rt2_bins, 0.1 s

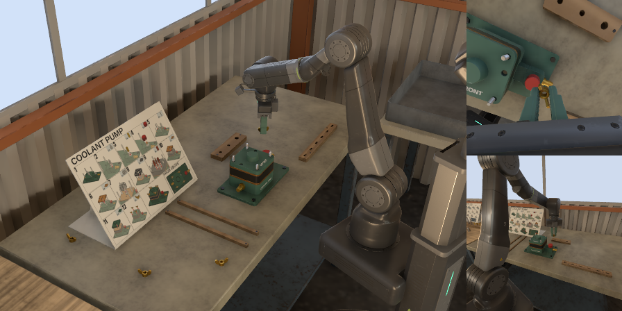R 543 26 150, 0 0 -100, 74 -67 1, 15. Base. Camera -678 1226 1169, 63 -55 -55, -65 -76 1

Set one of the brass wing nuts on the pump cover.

0 126 146 130 128 128 128 254 128 128 128
